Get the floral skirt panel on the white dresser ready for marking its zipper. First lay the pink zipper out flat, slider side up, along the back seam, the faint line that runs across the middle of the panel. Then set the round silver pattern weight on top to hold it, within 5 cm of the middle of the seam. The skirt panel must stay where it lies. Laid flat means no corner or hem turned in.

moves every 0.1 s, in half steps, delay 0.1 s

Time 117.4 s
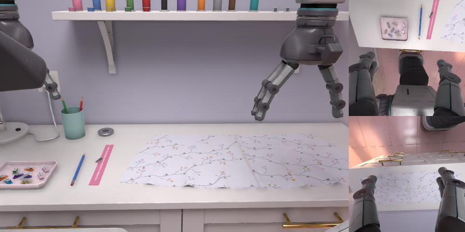C523 R555549369500600500400500498126t500425646i512574647m488574647e565516278 L415549392500600500600500502126t500575645i512426647m488426647e341523344

R498496498 L498498498
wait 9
Re507504512
Re519516517
R498498498e525522521
R500500498t500503500i500497500m500497500e523522519 L494498496
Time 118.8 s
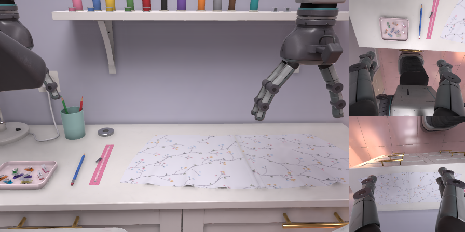C523 R555549369500600500400500498126t500425646i512574647m488574647e567518279 L415549392500600500600500502126t500575645i512426647m488426647e341523344

R506502498502504506500t500509500i500491500m500491500e518518509 L479496487502500500500
R514508497503508512500t500512500i500488500m500488500 L463496478504500500500
R524514495505510516500t500511500i500489500m500489500e520526495 L453496472506500498500
R530520498507514522500t500508499i500489499m500489499e526536493 L447498471508500500500
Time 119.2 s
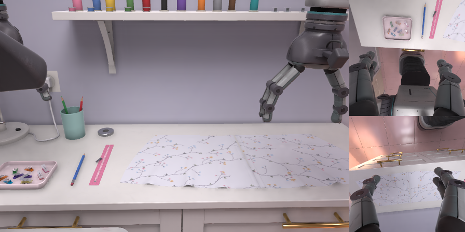C523 R557551369494600502400494502112t500435646i512564647m488564647e572523279 L410548389500600502600500502126t500575645i512426647m488426647e337524342

R536526502509516526500t500506500i500489500m500489500 L445498471508500500500
R538532504507516528500t500505500i500489500m500489500 L447498469506500500500e453526480
R532538510504516532500t500506500i500488500m500488500 L445498469506500500500e455534486
R523542515504516532500t500507500i500489496m500489496 L443498469504500500500
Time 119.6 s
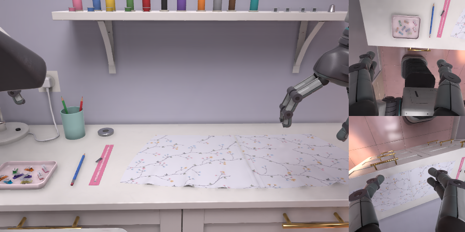C523 R565558370474596509405473513091t500443646i512551647m488551647e579534276 L399548383500600508600500502126t500575645i512426647m488426647e326528335

R517548519502514532500t500508500i500489492m500489492 L441498469506500500500
R509550522500512534500t500509500i500488486m500488486 L444496467506500500500e459530474
R496552532498510534500t500509497i500488487m500488487 L445496469506500500500e465534482
R486556541496508534500t500509494i500489491m500489491 L445498471506500500500
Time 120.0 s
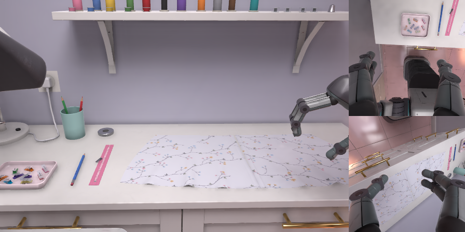C523 R568569376451586514417449522066t500452646i512535637m488535637e585546277 L387548377500599512600500502126t500575645i512426647m488426647e316534329

R469558551494506536500t500509490i500490496m500490496 L443498471506500500500
R455554554494504534500t500510487i500490499m500490499 L447498471506500500500e470518458
R443550557493500530500t500511489i500495500m500495500e520588575 L459498476e478510463
R433542557491496526500t500509493i500495500m500495500e517624593 L473498483502500500500e487506477
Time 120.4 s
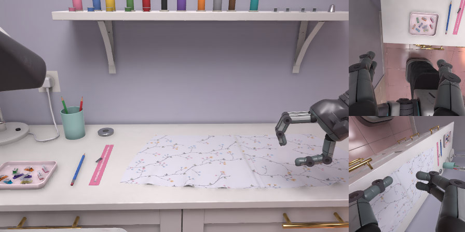C523 R560581387431571512433431527042t500465634i512523631m488523631e589557286 L375549371500599517600500502126t500575645i512426647m488426647e308540321

R427534554489496523500t500507497i500496500m500496500e503648602 L486498491
R423526550489494519500t500506500i500496500m500496500e485632605
R413520550489492515500t500505500
R406512547489490511500t500507500
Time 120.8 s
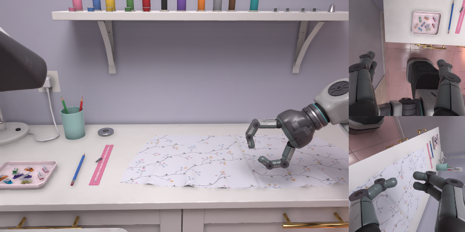C523 R544589400419559503445423531029t500473630i512519631m488519631e590583306 L373549370500598517600500501126t500575645i512426647m488426647e305542318

R404508541490490507500
R402506537490490503500t500505500
R402502533490490501500t500500499i500498499m500498499
R400500531490490499500t500502498i500496498m500496498
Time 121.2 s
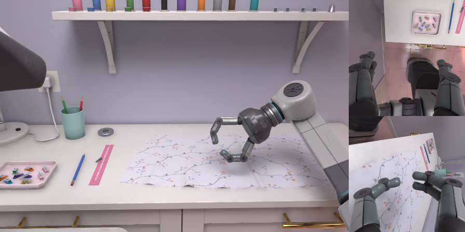C523 R523591409417555491446423534022t500480630i512518631m488518631e582596326 L373549370500598517600500502126t500575645i512426647m488426647e305541318

R399498525490490498500t500500499i500499500m500499500
R395496521490490496500t500501501i500501501m500501501
R397494517492490492500i500502501m500502501
R397494513493490488500t500501501
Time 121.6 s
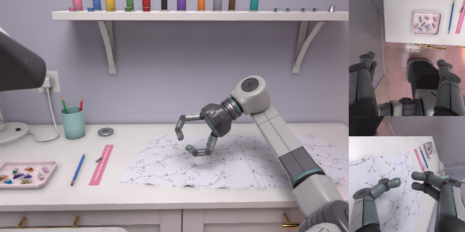C523 R500591415420556480441427535020t500480629i512517630m488517630e571599342 L373549370500598517600500502126t500575645i512426647m488426647e305541318

R395494509495490486500
R396494505495492484500
R398494501495494478500
R396494499497494474500
